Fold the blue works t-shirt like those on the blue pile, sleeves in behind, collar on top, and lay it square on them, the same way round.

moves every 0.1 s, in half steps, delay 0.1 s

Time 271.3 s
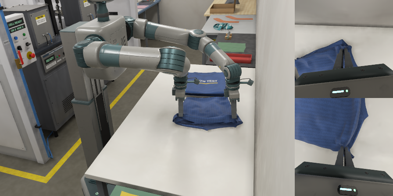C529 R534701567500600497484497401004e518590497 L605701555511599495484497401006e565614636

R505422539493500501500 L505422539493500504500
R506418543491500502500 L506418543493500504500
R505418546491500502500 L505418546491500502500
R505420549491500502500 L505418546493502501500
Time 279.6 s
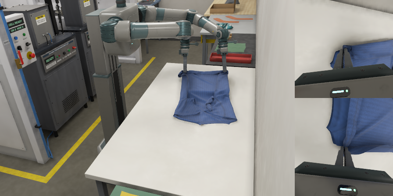C529 R558702709496597476484476404004e545605648 L628701697506596473485474405005e577617785

hold
L497498500500500500500
hold
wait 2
L497498500500500500500
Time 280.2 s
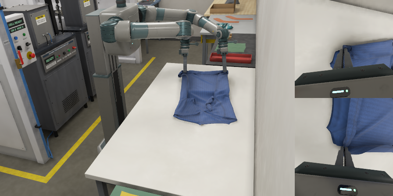C529 R558702709496597476484476404004e546605648 L628701697506596472485473405005e577617785

hold
hold
hold
R498500501500500500511 L497498500502500499511
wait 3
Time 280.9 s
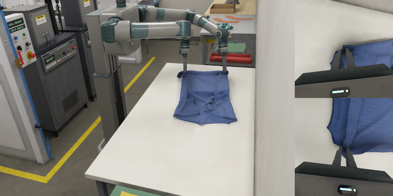C529 R558702710496597476484475404015e545605649 L628701698506596472485473405016e577617785

R497496497502500499514 L497496497500500500514
R499494498 L498498501503500500500
R498490501502500499506 L499498508504502499506
R498482504503500500500 L498490510507502499500
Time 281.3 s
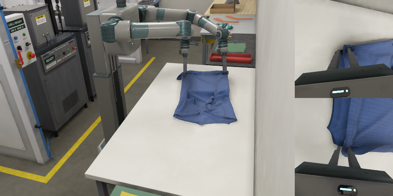C529 R558702710496597476484476404035e546604648 L628701698506596473485474405036e577617785

R498472504504500499500 L498476510509500498500
R498452504509500498500 L497454505511500498500
R496434501514500498500 L498434501514500498500
R495410491520500499500 L496410490520502504500
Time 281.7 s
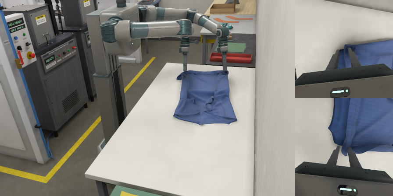C529 R558696711497598479484479403035e546600645 L629696699507597478484479403036e579612784

R494404478521500497503 L493402480525502510503
R494426478517500498500 L493424477521502508500
R495462486 L494458487512500505500
R497488497503500500500 L496488498
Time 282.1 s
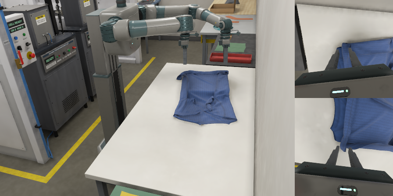C529 R557682708499600491484491402038e546592633 L628682696503599490484491402039e582604775

hold
R497498503
hold
hold
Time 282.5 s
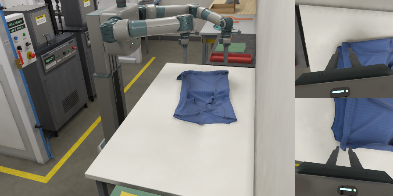C529 R558682709499600491484491402038e546592633 L628682697502600491484491402039e582604775

hold
hold
hold
hold
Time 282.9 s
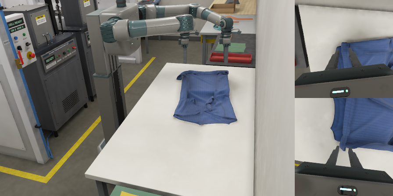C529 R557681708499600491484491402038e546592633 L628682696502600491484491402039e582604775

hold
B500496500
B501489500
B501480500
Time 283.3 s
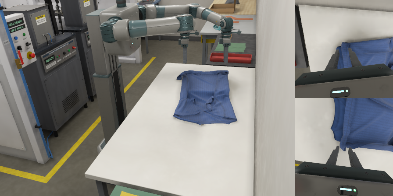C529 R557682707499600491484491402038e546592631 L628682695502600490484491402039e581604773

B501472499
B502464499
B503457499
B503451499
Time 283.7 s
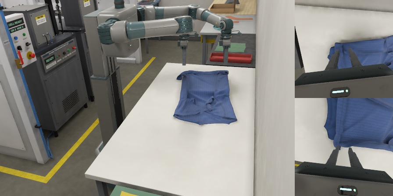C529 R554681694499600491484491402038e541592616 L624681683502600491484491402039e578604758

B502445499
B503440499
B503435499
B504432498
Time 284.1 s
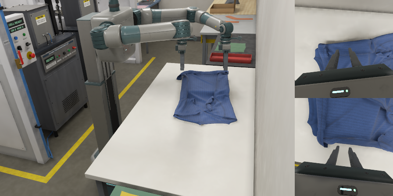C529 R546681668499600491483491402038e534592592 L617681656502600491483491402039e571604734

B504429498
B504428498
B503427499
B504427499
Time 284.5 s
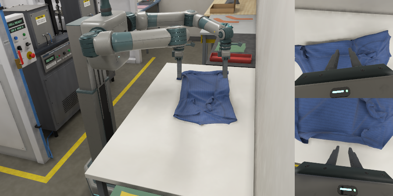C529 R539682641498600491483491402038e526592563 L609682629502600491483491402039e563604704

B504429499
B504431498
B503434498
B503438499
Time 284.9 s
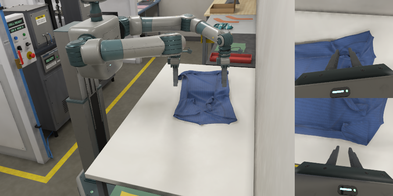C529 R531681612499600491483491402038e517592534 L601682600502600491482491402039e555604676

B503443499
B503448499
B502455499
B502462499
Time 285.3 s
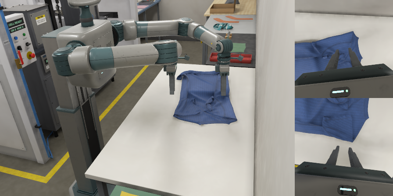C529 R524681589499600491482491402038e510592513 L594681577502600491482491402039e549604654

B502470499
B501477500
B500485500
hold
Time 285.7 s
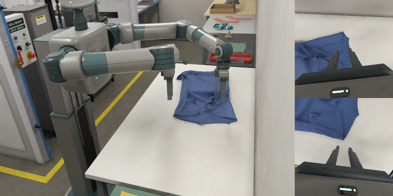C529 R520682577498600492482491402038e507592502 L591682565502600491482492402039e546604644

hold
hold
hold
hold
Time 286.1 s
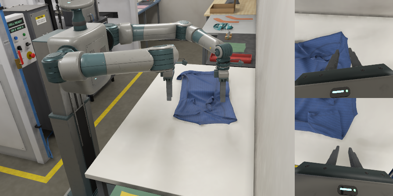C529 R520682578498600491482491402038e507592502 L591682565502600491482491402039e546604644

hold
hold
hold
hold
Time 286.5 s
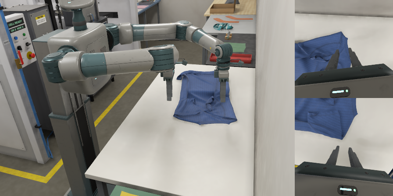C529 R520681577498600491482491402038e507592502 L590681564502600491482491402039e546604643

hold
hold
hold
R528506489502500499494 L512504505503500500494
R558514481504500499486 L529514512504500502486
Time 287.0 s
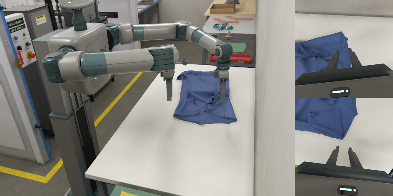C529 R520682577498600491482491402038e507592502 L590682564502600491482491402039e546604643

R587530472507502499500 L544530517507500502500
R597542468507502499490 L548544519507500502489
R593558469509500498500 L546558519508502501500
R580570476507500496494 L540568518510502499495
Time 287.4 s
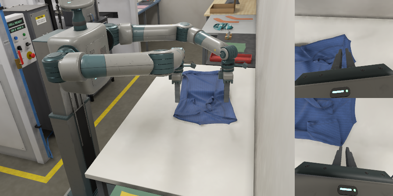C529 R535687573498600495481495402014e507599499 L598687567500600494482494402014e546608637

R555576484507500496500 L527574513510502499500
R532578491507500496500 L514576507507500499500
R512576495 L504574502504500499500
R502568499 L498566501
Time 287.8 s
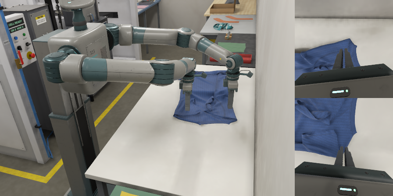C529 R545701570499600499482499402007e506609499 L603701570500600499481499402008e546615631

R499544498 L497544500
R497520500
hold
hold
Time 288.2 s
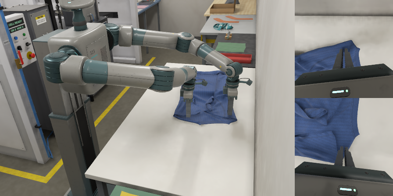C529 R545708570500600500482500402007e506613500 L603709570500600500481500402008e546618629

R497498500
hold
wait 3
L497496497
hold
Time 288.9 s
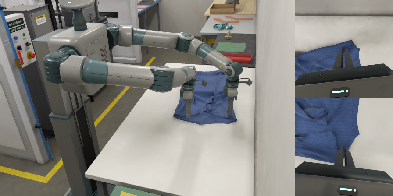C529 R545709570500600500482500402007e506613500 L603708570500600500481500402008e546618629

hold
L497498500
hold
R499500498 L497500500
R499504498 L497504500
R497508500 L497506500
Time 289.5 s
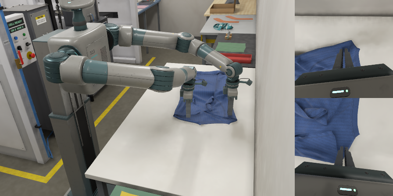C529 R545709570500600500482500402007e506613500 L603709570500600500481500402008e546618629

R496510498 L497508500
R497510500 L497508500
R499508498 L496510498
R497508500 L496510498
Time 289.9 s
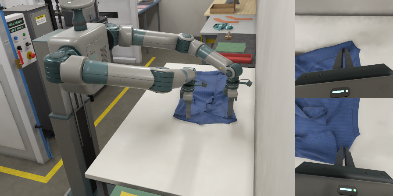C529 R545711570500600500482500402007e506615500 L603711570500600500481500402008e546619629

R497508500 L496510498
R497510500 L497508500
R497510500 L497508500
R496510498 L497508500
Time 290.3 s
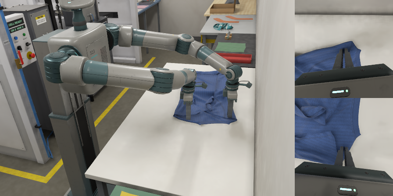C529 R545713570500600500482500402007e506616501 L603713570500600500481500402008e545620628

R496510498 L497510500
R499496498 L497496500
L497496500
R499496498
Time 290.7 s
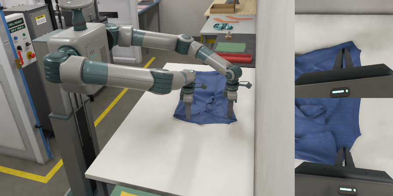C529 R545713570500600500482500402007e505616501 L603713570500600500481500402008e545621628

hold
hold
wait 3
R496500498 L497500500
R496502498499502498500 L496500501
